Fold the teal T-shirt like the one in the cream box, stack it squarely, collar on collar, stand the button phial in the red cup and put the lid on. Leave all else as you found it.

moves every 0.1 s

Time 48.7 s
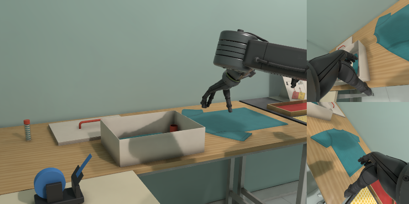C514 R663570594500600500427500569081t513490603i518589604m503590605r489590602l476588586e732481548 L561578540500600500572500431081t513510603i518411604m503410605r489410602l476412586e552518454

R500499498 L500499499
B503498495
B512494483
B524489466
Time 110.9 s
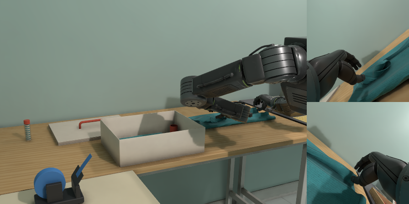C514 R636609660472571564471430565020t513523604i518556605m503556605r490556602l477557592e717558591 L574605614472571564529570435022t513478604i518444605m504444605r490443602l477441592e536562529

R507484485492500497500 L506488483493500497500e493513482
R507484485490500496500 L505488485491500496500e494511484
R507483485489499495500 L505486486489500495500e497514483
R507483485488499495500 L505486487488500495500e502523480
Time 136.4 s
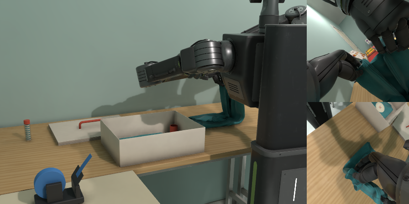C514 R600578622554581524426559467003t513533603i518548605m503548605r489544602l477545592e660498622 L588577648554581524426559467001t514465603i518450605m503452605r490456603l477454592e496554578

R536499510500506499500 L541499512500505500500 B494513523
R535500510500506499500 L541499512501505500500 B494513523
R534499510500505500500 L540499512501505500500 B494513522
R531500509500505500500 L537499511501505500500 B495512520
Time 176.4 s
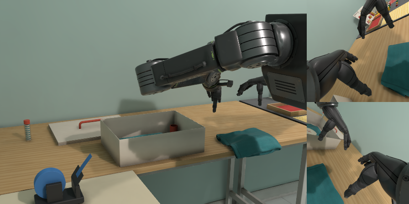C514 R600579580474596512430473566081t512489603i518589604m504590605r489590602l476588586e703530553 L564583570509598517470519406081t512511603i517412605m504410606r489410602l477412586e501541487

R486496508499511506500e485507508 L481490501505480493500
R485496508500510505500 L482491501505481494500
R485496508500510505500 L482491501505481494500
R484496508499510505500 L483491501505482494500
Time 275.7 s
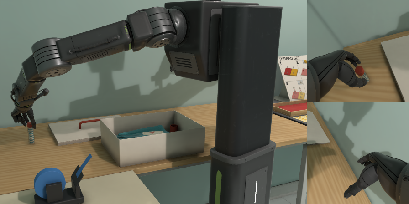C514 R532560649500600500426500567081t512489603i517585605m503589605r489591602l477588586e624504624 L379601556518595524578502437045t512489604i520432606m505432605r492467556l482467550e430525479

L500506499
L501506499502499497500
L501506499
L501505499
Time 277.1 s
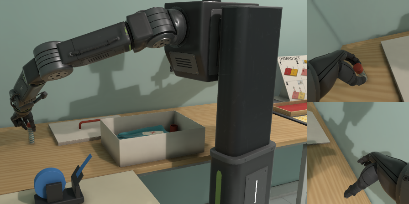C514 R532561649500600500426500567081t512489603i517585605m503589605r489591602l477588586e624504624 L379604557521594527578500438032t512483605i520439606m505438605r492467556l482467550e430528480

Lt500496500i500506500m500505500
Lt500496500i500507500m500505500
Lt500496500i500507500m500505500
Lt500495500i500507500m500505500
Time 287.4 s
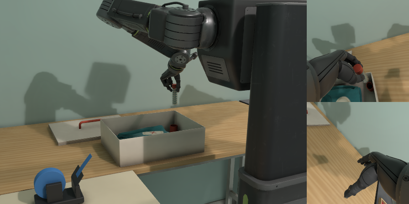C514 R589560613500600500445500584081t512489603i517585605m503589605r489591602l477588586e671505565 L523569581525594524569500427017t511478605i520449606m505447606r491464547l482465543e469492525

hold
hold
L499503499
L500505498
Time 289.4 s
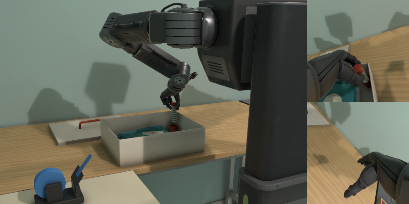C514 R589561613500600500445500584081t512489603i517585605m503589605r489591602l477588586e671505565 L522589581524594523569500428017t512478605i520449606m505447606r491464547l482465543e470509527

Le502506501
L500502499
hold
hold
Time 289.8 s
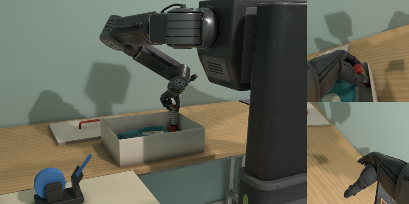C514 R589561613500600500445500584081t512489603i517585605m503589605r489591602l477588586e671505565 L522591582524594524569500428017t512478605i520449606m505447606r491464547l482465543e470510527

hold
L499500499
hold
L499501500
L499501500
L499502499
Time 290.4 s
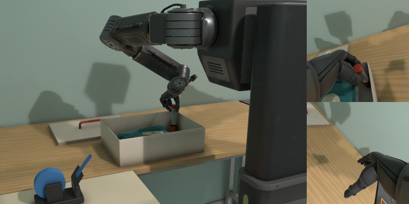C514 R589561613500600500445500584081t512489603i517585605m503589605r489591602l477588586e671505565 L522591582524594524569500428017t512478605i520449606m505447606r491464547l482465543e470510527

L499502499
L499502499
L499503499
L500503498
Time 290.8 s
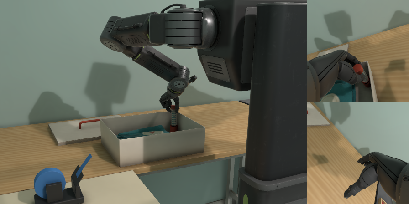C514 R589561613500600500445500584081t512489603i517585605m503589605r489591602l477588586e671505565 L522592582524594524569500428017t512478605i520449606m505447606r491464547l482465543e470511527

L500503498
L500503499
L499503499
L499503499
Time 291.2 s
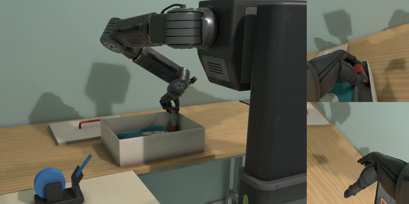C514 R589561613500600500445500584081t512489603i517585605m503589605r489591602l477588586e671505565 L522594582524594524569500428017t512478605i520449606m505447606r491464547l482465543e470512527

L499504499
L500505499
L500506498e500511498
L500507498e498513496
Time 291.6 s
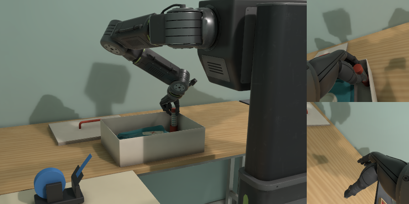C514 R589561613500600500445500584081t512489603i517585605m503589605r489591602l477588586e671505565 L522596582524594523569500428017t512478605i520449606m505447606r491464547l482465543e471514527

L499507499e497513495
L499507499
L499506499
Lt500489498m500505498
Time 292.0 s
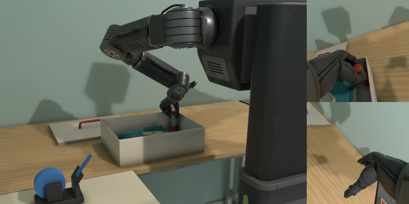C514 R589561613500600500445500584081t512489603i517585605m503589605r489591602l477588586e671505565 L522598582524594523569500428017t512478605i520449606m505447606r491464547l482465543e470518526

hold
L500500499
hold
hold
Lt501494499i499503499m500502499
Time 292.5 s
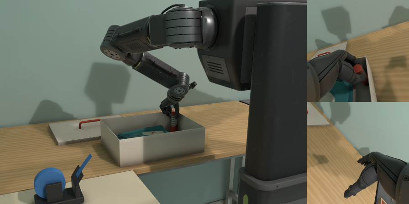C514 R589561613500600500445500584081t512489603i517585605m503589605r489591602l477588586e671505565 L522598582524594524569500428018t511478605i520449606m505447605r491464547l482465543e470518526

Lt501500500i500499500m500501500
L500499498t500501500m500499500
Lt500501500i500499500m500498500
Lt500502500i500498500m500498500
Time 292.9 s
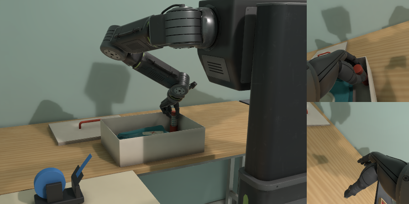C514 R589561613500600500445500584081t512489603i517585605m503589605r489591602l477588586e671505565 L522598582524594524569500428021t511480605i520447606m505445606r491464547l482465543e470518526

hold
Lt500501500i500498500r500500501l500500501
Lt501497500i500497500r500500503
Lt501499499i500495499m500497499r500501503l500502504
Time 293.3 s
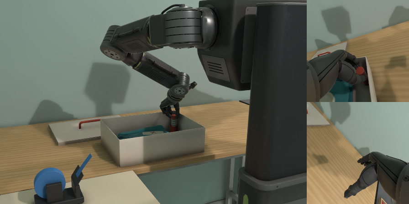C514 R589561613500600500445500584081t512489603i517585605m503589605r489591602l477588586e671505565 L522598582524594524569500428023t512480605i520444606m505444606r492464549l482465544e470518526

Lr500502505l500501503
Lm500498500
Lr500500503l501501503
L500500498r500500502
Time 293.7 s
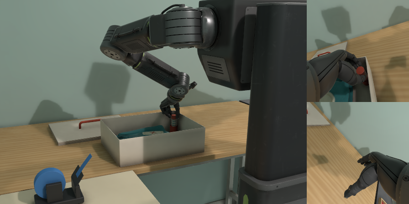C514 R589561613500600500445500584081t512489603i517585605m503589605r489591602l477588586e671505565 L522598582524594524569500428026t512480604i520441605m505441605r492466553l482467548e470518526

Li500501500r500500502
Ll500500501
Lr500500501l500500501
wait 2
L500494499
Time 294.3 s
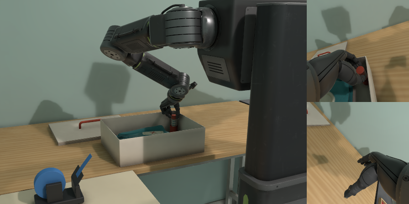C514 R589561613500600500445500584081t512489603i517585605m503589605r489591602l477588586e671505565 L522598582524594524569500428026t512480604i520442605m505441605r492466555l482467550e470518526

L500489499
L499485499
L499484498
L498482498
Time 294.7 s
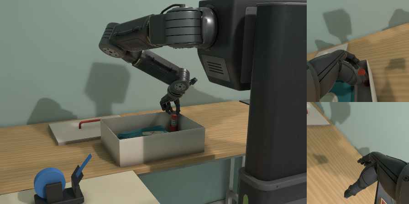C514 R589561613500600500445500584081t512489603i517585605m503589605r489591602l477588586e671505565 L522594582524594524569500428026t512480604i520442605m505441605r492466555l482467550e469516525

L497481498
L495480498e494485497
L493480498e493483496
L490481498500501500500
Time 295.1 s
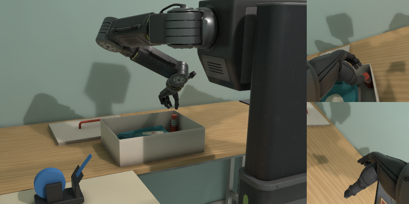C514 R589561613500600500445500584081t512489603i517585605m503589605r489591602l477588586e671505565 L521587581524594524569500428026t512480604i520442605m505441605r492466555l482467550e467511524

L487483498499502501500
L482484498498503502500
L477485499498503502500t501502500i500497500m500497500
L474489499498503502500
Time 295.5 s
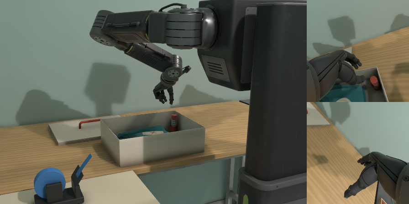C514 R589561613500600500445500584081t512489603i517585605m503589605r489591602l477588586e671505565 L514582581523595521567500426028t513481604i520440605m505440605r492466555l482467550e463506520

L472492500498503502500t500503500i500497500e486486484
L471495501498504503500t500504500i500497500m500497500e489488486
L471497502498504503500t500503500e490489487
L471499503498503503500t500504500i500496500m500496500e492491489
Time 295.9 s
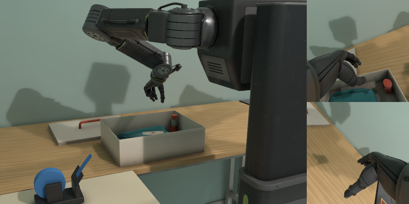C514 R589561613500600500445500584081t512489603i517585605m503589605r489591602l477588586e671505565 L505580582521596518564500423035t513485604i520437605m505437606r492466555l482467550e459502515

L470500504498503504500t500502500m500498500e492492489
L469501504498503504500t500505500i500495500m500495500e491499487
L469501505497503504500t500502500i500498500m500498500e491504487
L468501506497503504500t500506500i500495500m500495500e492503488
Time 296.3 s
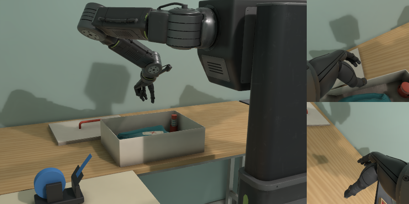C514 R589561613500600500445500584081t512489603i517585605m503589605r489591602l477588586e671505565 L494581583518597514561500420043t512488604i520433605m505432606r492466555l482467550e456501511

L468501507498504504500t500502500i500498500m500498500e493501489
L467501507498504504500t500506500i500495500m500495500e493503489
L468501508498504504500t500502500i500498500m500498500e495505492
L467501508497503503500t500506500i500494500m500494500e496503493
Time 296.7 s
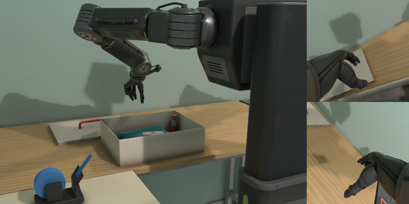C514 R589560613500600500445500584081t512489603i517585605m503589605r489591602l477588586e671505565 L483581586514599510557501418053t512493604i520428605m505428606r492466555l482467550e453502507

L468502508497503503500t500502500i500498500m500498500
L468502508498503504500t500506500i499494500m500494500
L468502507498504504500t500502500i499498500m500498500
L469503506498503504500t500506500i500494500m500494500
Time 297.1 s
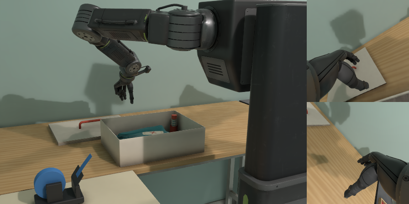C514 R589561613500600500445500584081t512489603i517585605m503589605r489591602l477588586e671505565 L472583589510599506553500415063t512498604i520423605m505423606r492466555l482467550e453502505

L470503506499503503500t500503500i500498500m500498500
L471504507499502503500t500506500i500494500m500494500e498509498
L471505506499502502500t500503500i500498500m500497500e499513499
L471506506499502502500t500505500i500495500m500494500e500511500
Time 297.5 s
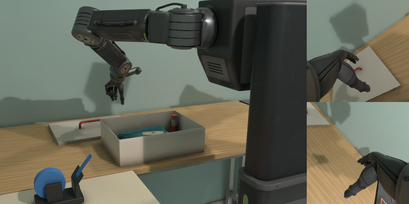C514 R589560613500600500445500584081t512489603i517585605m503589605r489591602l477588586e671505565 L461584591508600504551500414074t512504604i520417606m505417606r492466555l482467550e452504505

L472507506500502502500i500497500m500497500
L473508506500502502500t501505499i500495499m500495499
L474508506500502503500t501503499i500498499
L475509505t500503499i500497499m500496500
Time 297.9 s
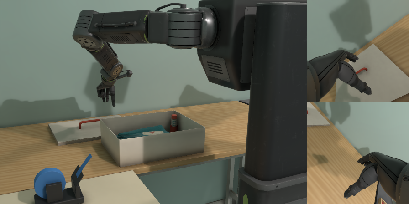C514 R589561613500600500445500584081t512489603i517585605m503589605r489591602l477588586e671505565 L452587594505600503549500413081t513509604i520413605m506412605r492466555l482467550e453506506

L476509505499501502500m500498500
L477509505499501502500
L478509506499502502500e505516506
L479510505e505517505
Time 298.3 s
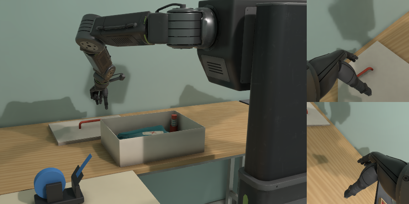C514 R589561613500600500445500584081t512489603i517585605m503589605r489591602l477588586e671505565 L444591596504600502547500412081t513510603i520410604m506410605r492466555l482467550e454509508

L480509504500501502500e506513507
L481509504500501502500e508510509
L483509504500501502500e508512509
L484508504500501502500e508513509
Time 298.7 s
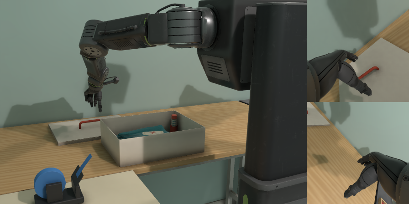C514 R589561613500600500445500584081t512489603i517585605m503589605r489591602l477588586e671505565 L437594598502600501546500411081t513510603i520410604m506410605r492466555l482467550e456514510

L485508503e508513509
L486506503500501501500
L488506502499501501500
L492504501
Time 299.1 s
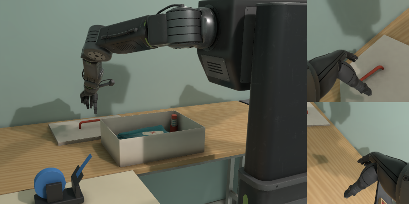C514 R589561613500600500445500584081t512489603i517585605m503589605r489591602l477588586e671505565 L433597599501600500544500410081t513510603i520410604m506410605r492466555l482467550e458518513

hold
L499500499
hold
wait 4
L502498499
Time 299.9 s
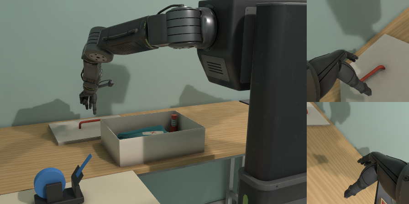C514 R589561613500600500445500584081t512489603i517585605m503589605r489591602l477588586e671505565 L432597599500600500544500410081t513510603i520410604m506410605r492466555l482467550e459519514

hold
hold
L501499498
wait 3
Lr500500501
Li499500500m499500500r500502510l501501503
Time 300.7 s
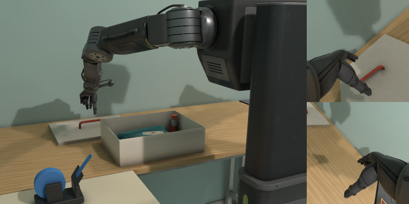C514 R589561613500600500445500584081t512489603i517585605m503589605r489591602l477588586e671505565 L432597599500600500544500410081t513510603i520410604m506410605r492466556l482467550e459519514

Li498500500r499490534l501499522
Lm498500500r497461545l497480539
Lr498446532l493451532
Lr499456511l493450513
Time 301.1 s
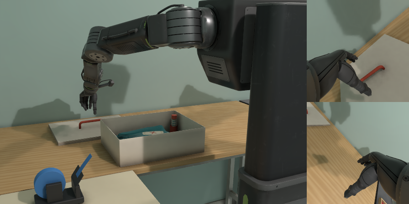C514 R589561613500600500445500584081t512489603i517585605m503589605r489591602l477588586e671505565 L432597599500600500544500410081t512510603i518410604m504410605r489433603l479447590e459519514

Lr500481499l498469497
Lr500492499l500486495
Lt500495501i500503501m500503500r500501499l500497499
L501501498i500505501m500505500
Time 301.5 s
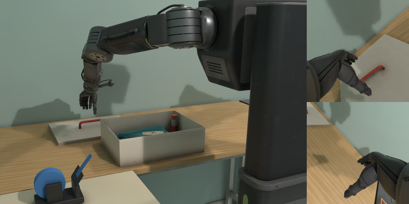C514 R589561613500600500445500584081t512489603i517585605m503589605r489591602l477588586e671505565 L432597599500600500544500410081t512509603i518411604m503411605r489412602l476414587e459519514

L501503498t500494501m500505500r500504500
L502505498i500504500m500501500r500503500l501503502
L502506498t500493501i500503501m500501500r500505500l501505502
L502507498t500498500i500502500m500503500r500502500l500501500
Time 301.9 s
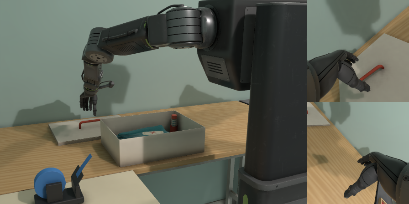C514 R589561613500600500445500584081t512489603i517585605m503589605r489591602l477588586e671505565 L432599599500600500544500410074t512502605i518417605m503415605r489418602l477418589e460520514

L501508498t500496500i500505500m500505500r500505500l500501501
L501508498501501501500t500497499m500505500l500503502
L501508498t500496500i500504500m500505500r500505500l500506503
L501509498t500496500i500505500m500505500r500504500l500502501
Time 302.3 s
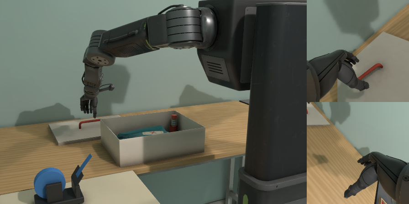C514 R589561613500600500445500584081t512489603i517585605m503589605r489591602l477588586e671505565 L433602599500600500544500410063t513498604i518422605m503421605r489423602l477422591e460522514

L501510498500500500500t500494500m500505500r500505500l500505501
L501510498i500504500m500505500r500505500
L501509498t500496500i500505500m500505500r500505500l500505501
L501509498t500497500m500505500r500504500l500504500
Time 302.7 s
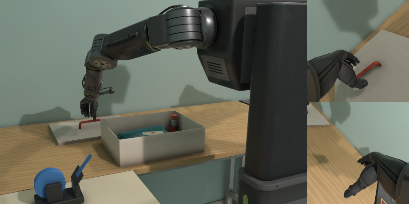C514 R589561613500600500445500584081t512489603i517585605m503589605r489591602l477588586e671505565 L433605599500600500544500410052t513492604i518428605m504427605r489429602l477427592e462525515

L501508498t500496500i500505500m500505500r500505500l500505500
L501508498t500496500i500505500m500505500
L501507498t500498500i500501500m500501500r500504500l500504500
L501506499t500493500i500503500m500502500r500504500l500503500
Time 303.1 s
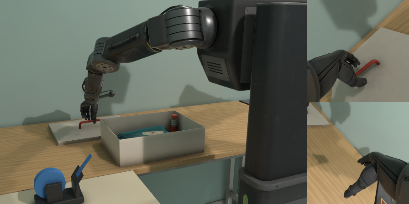C514 R589561613500600500445500584081t512489603i517585605m503589605r489591602l477588586e671505565 L433609599500600500544500410042t513488604i518434605m504433605r490434602l477433592e464528516

L501505499t500496500i500504500m500505500
Lt500497500i500503500m500502500
Lt501491498i500506499m500503499
Lt500499500i500501500m499500500
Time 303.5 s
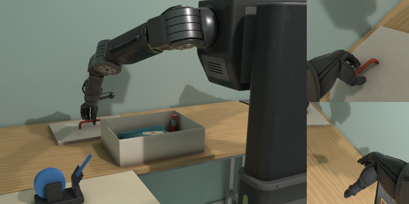C514 R589561613500600500445500584081t512489603i517585605m503589605r489591602l477588586e671505565 L433610599500600500544500410032t513482604i518438605m504436605r490437602l477435592e465529516

Lt500496500i500503500m500502500r500506500l500506500
Lt499501501r500502500l500502500
Lt500497500i500505500m500504500r500505500l500505500
Lt500497500i500505500m500504500r500505500l500505500
